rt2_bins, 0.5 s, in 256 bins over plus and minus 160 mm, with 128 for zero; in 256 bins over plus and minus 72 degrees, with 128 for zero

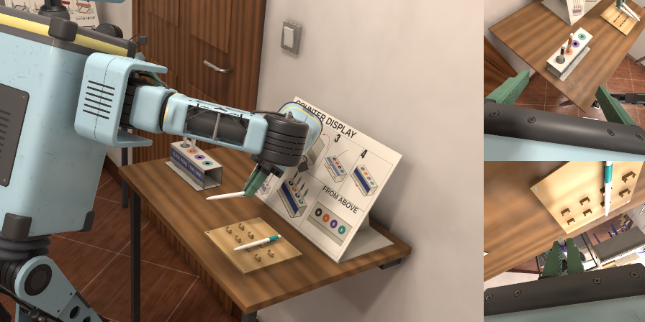R 315 -421 100, -56 26 -79, -61 -77 19, 9. L 483 30 210, 4 -70 -71, -100 -5 -1, 110. Base. Camera -889 -1028 849, 79 42 -44, 50 -86 8

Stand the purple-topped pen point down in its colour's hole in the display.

0 137 180 164 76 138 72 254 128 128 128 128 128 128 0 128 128 128
